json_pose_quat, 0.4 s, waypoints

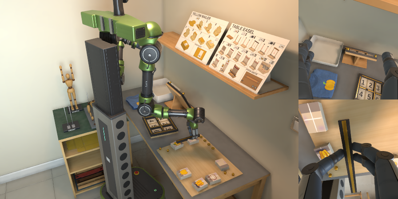R 305 -376 152, -1 -2 -100, -34 -94 2, 11, tips 0 -14 144, 12 13 147, -12 14 146. L 474 324 580, 82 -18 -55, -14 -98 11, 126, tips 0 75 145, 12 -74 147, -12 -74 147. Base. Camera -790 -1274 1268, 54 67 -50, 77 -64 -3
{"right": {"position": [0.305, -0.376, 0.152], "rotation": [0.011, 0.985, -0.172, -0.003], "gripper": 0.011, "thumb": [0.000, -0.014, 0.144], "index": [0.012, 0.013, 0.147], "middle": [-0.012, 0.014, 0.146]}, "left": {"position": [0.474, 0.324, 0.580], "rotation": [0.082, 0.880, -0.038, 0.467], "gripper": 0.126, "thumb": [0.000, 0.075, 0.145], "index": [0.012, -0.074, 0.147], "middle": [-0.012, -0.074, 0.147]}, "base": [0.000, 0.000, 0.000]}

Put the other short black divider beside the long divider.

{"right": {"position": [0.343, -0.200, 0.161], "rotation": [0.009, 0.981, -0.195, -0.005], "gripper": 0.000, "thumb": [0.000, -0.003, 0.140], "index": [0.012, 0.003, 0.143], "middle": [-0.012, 0.006, 0.142]}, "left": {"rotation": [0.082, 0.879, -0.038, 0.467]}}
